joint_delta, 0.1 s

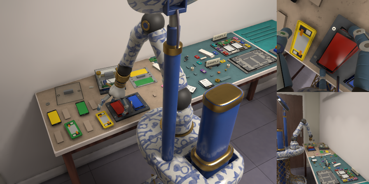R joints -2 24 14 133 43 19 71, 396 165 37, 7 34 -94, -12 -93 -35, 135, tips 0 -80 146, 66 29 148, -65 36 138. Torso joints 551. Base. Camera -597 614 1046, 65 -40 -64, -56 -83 -4

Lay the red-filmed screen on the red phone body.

R500496501501501502500484t500500500i493495503m502501501 B500500500
